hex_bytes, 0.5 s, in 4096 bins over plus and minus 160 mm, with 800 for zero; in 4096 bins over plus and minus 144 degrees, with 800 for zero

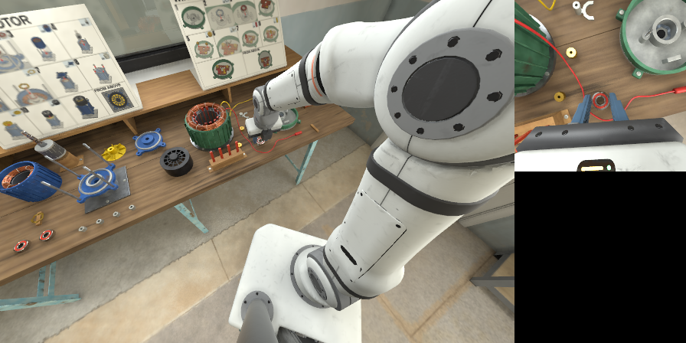R 12 484 456, -8 95 29, 95 -1 30, 34. Camera 1316, 0 84 54, 100 0 0

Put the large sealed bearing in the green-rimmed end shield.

965BB05EE7FB7FB806FF2
